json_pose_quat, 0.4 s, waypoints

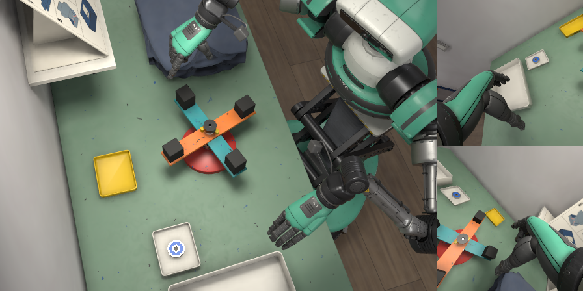R 517 -215 323, 0 0 -100, 100 0 0, 72, tips 15 -12 123, 16 104 124, 6 45 82, -10 41 79, -22 39 80. L 511 246 250, 0 0 -100, -100 0 0, 96, tips 15 12 123, 21 -106 124, 4 -106 125, -12 -107 122, -28 -104 102. Camera 879 400 1369, -26 -33 -91, -84 54 5
{"right": {"position": [0.517, -0.215, 0.323], "rotation": [0.001, -0.707, -0.707, -0.001], "gripper": 0.072, "thumb": [0.015, -0.012, 0.123], "index": [0.016, 0.104, 0.124], "middle": [0.006, 0.045, 0.082], "ring": [-0.010, 0.041, 0.079], "little": [-0.022, 0.039, 0.080]}, "left": {"position": [0.511, 0.246, 0.250], "rotation": [0.001, 0.707, -0.707, -0.001], "gripper": 0.096, "thumb": [0.015, 0.012, 0.123], "index": [0.021, -0.106, 0.124], "middle": [0.004, -0.106, 0.125], "ring": [-0.012, -0.107, 0.122], "little": [-0.028, -0.104, 0.102]}}

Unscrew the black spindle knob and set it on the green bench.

{"right": {"position": [0.517, -0.209, 0.318], "rotation": [0.001, -0.704, -0.710, -0.001], "gripper": 0.067, "thumb": [0.015, -0.007, 0.124], "index": [0.015, 0.100, 0.125], "middle": [0.006, 0.044, 0.074], "ring": [-0.010, 0.040, 0.066], "little": [-0.021, 0.039, 0.060]}, "left": {"position": [0.511, 0.246, 0.251]}}
